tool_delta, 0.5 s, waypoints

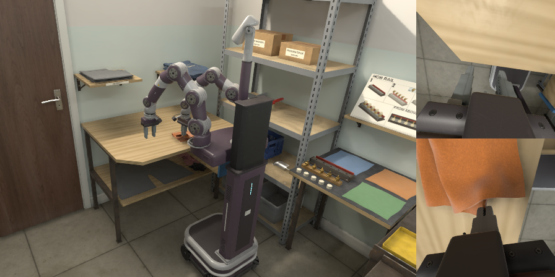R -117 874 1888, -5 100 5, 76 7 -65, 3. L -310 795 1665, -3 100 4, 80 0 60, 41. Base. Camera 1744, 3 43 90, 100 -6 0

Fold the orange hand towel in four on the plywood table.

R532500449500501457497 L505505505500501511497 B500500500
